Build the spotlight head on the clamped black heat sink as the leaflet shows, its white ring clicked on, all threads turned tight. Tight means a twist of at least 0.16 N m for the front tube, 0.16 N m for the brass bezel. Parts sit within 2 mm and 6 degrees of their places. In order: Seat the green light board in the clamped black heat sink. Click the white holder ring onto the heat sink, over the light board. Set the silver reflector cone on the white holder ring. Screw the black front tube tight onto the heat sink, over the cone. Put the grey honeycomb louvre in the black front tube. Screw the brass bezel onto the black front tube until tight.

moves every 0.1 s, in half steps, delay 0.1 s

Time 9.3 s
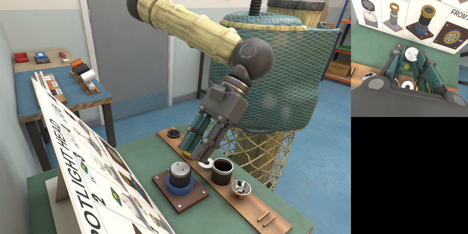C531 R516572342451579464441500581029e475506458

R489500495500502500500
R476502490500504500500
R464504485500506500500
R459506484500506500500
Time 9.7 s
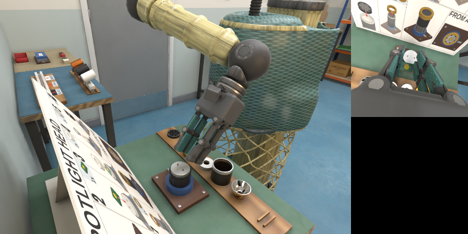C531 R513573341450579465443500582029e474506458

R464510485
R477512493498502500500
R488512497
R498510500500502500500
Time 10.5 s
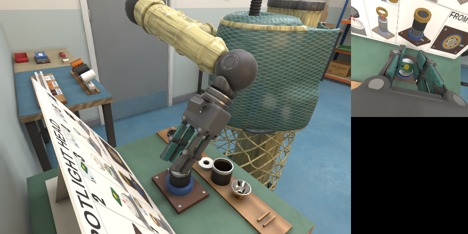C531 R506577338449579467446500584029e473509457

hold
R502502500500500500512
hold
R500502500
hold
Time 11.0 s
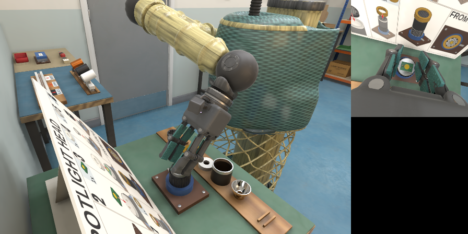C531 R506577338449579467446500584041e473509457

R503498503500492500500
R508492510498480501500
R516490520497458503514
R527498533495432503500
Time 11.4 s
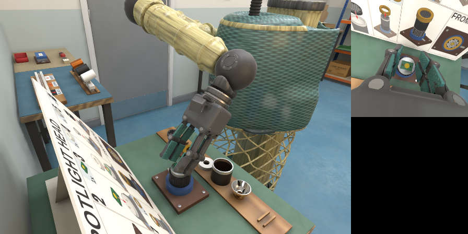C531 R507577339451579463440500580041e471509459

R534508541493412504500
R537514544493404504500
R537518542493408503500
R534518537494418501500e435560583
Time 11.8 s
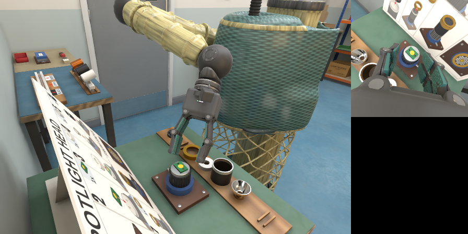C531 R514578347478575438405499533055e456513477

R529518534494426499500e455536570
R526516531495432497500e469524554
R523512526495440497500e472538543
R521514525497444497500e472564530
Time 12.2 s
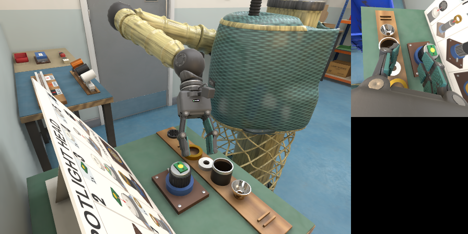C531 R521581355516572432403500477055e446521492

R519516523497448497500e475582521
R516512520497456497500e481584510
R513508513499468498500
R507504506500484498500
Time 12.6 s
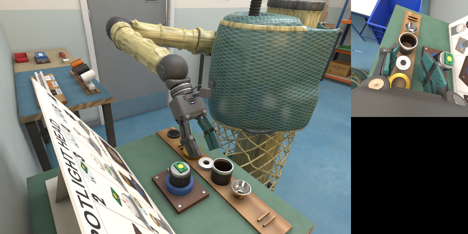C531 R525584360541569441418500443055e441536497

R502500500
R500500500500500500500
hold
hold
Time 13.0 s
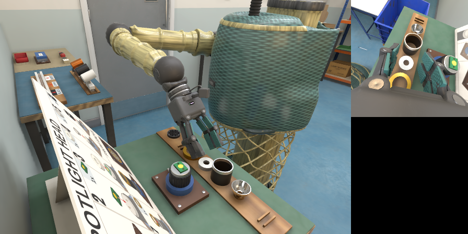C531 R525584361546569444422500437055e441540497

R505506495500506500500
R511512488500510500500
R513520487500514500500
R511526488500514500500
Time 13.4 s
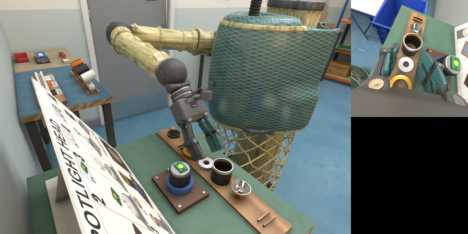C531 R527586359543569442419500441055e441538496

R506526493500508500500
R502522499
R500514500
hold
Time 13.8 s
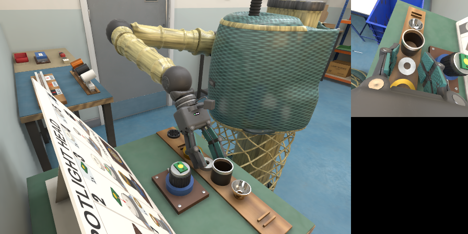C531 R528592358540569440416500446055e443537493

R502500500
R502500500500500500480
R500500500
hold
hold
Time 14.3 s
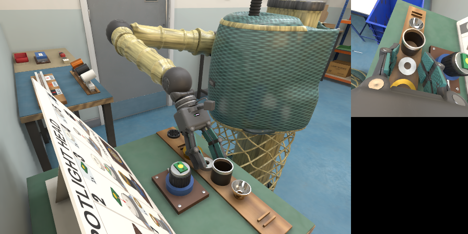C531 R528592358540569439416500446055e443537493

hold
hold
hold
hold
R500496500
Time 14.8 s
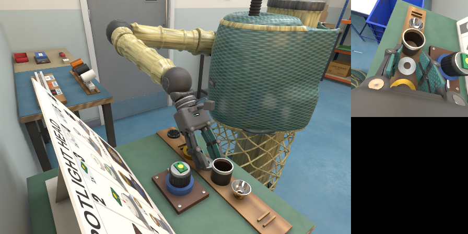C531 R528592358540569440416500446042e443537493

R498484500500502500490
R496468499
R487446495
R472430489500502500500
